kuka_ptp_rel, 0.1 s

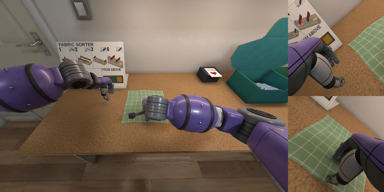R joints 88 30 -80 119 25 -89 77, 477 -13 22, 1 0 -100, 99 10 1, 40, tips 15 18 125, 21 73 125, 4 73 125, -13 73 122. L joints 104 58 -79 116 50 -67 56, 545 184 99, 1 -1 -100, -99 13 -1, 37, tips 15 -21 124, 21 -73 125, 4 -73 125, -12 -73 122. Torso joints 362. Base. Head 0 46. Camera 186 0 462, 70 0 -72, 0 -100 0

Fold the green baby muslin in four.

R: PTP_REL {A1 0.79, A2 0.58, A3 0.71, A4 0.32, A5 1.08, A6 -0.46, A7 -0.17}
R: GRIP(38.6)
R: SET_thumb({thumb_x -0.1, thumb_y 1.9, thumb_z -0.5})
L: PTP_REL {A1 -0.08, A2 -1.92, A3 -0.28, A4 -0.43, A5 -1.38, A6 -1.55, A7 2.08}
L: GRIP(37.3)
SET_torso({t1 -1.0})
